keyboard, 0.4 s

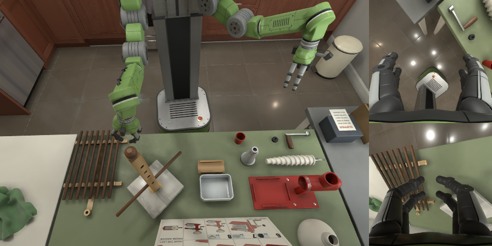R -255 717 356, -24 97 -2, 97 23 -11, 22, tips 18 -19 147, 18 19 147, -18 19 147, -18 -19 146. L 486 644 607, 14 98 -14, -63 -2 -78, 126, tips 18 74 147, 18 -74 147, -18 -74 147, -18 74 147. Base. Camera 854, -2 86 50, 100 2 0

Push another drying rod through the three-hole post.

R> a61 f48 s3 i2 q7 j7
